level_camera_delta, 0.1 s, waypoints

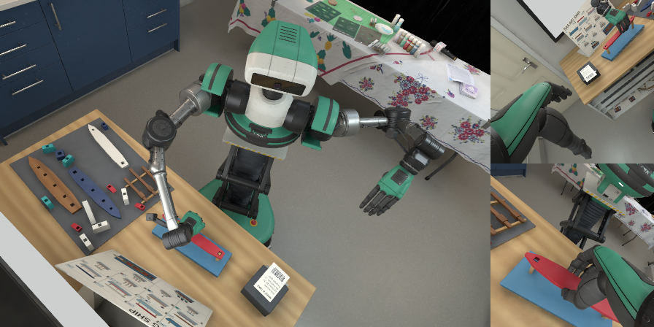R -35 1044 424, -11 99 4, 47 2 88, 30, tips 15 24 124, 20 68 126, 4 68 125, -13 67 122, -28 64 109. L 557 783 471, 0 100 0, 70 -1 72, 96, tips 15 12 123, 21 -106 124, 4 -106 125, -13 -107 122, -28 -104 102. Base. Camera 1146, 14 81 57, 98 -17 0

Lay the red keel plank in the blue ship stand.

R499508499500501500485t502538485i500476492m501488496r500495499l500501500 L500500500500500501500 B500500500
